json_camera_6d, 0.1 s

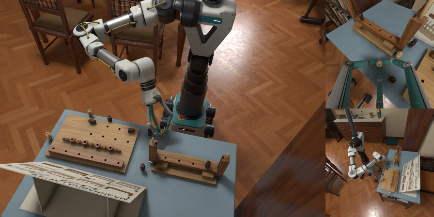R -2 108 1086, 27 93 26, -96 23 17, 16, tips 0 -15 199, 12 7 199, -13 7 199. Base. Camera 1758, 5 -63 -77
{"arm": {"position": [-0.002, 0.108, 1.086], "rotation": [-0.099, 0.297, -0.950, -0.958, 0.228, 0.172], "gripper": 0.016, "thumb": [0.000, -0.015, 0.199], "index": [0.012, 0.007, 0.199], "middle": [-0.013, 0.007, 0.199]}, "base": [0.000, 0.000, 0.000]}

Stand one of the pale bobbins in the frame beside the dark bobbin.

{"arm": {"position": [0.016, 0.096, 1.044], "rotation": [-0.175, 0.319, -0.932, -0.960, 0.157, 0.234], "gripper": 0.001, "thumb": [0.000, -0.005, 0.196], "index": [-0.001, 0.000, 0.194], "middle": [0.000, 0.000, 0.194]}, "base": [0.000, 0.000, 0.000]}
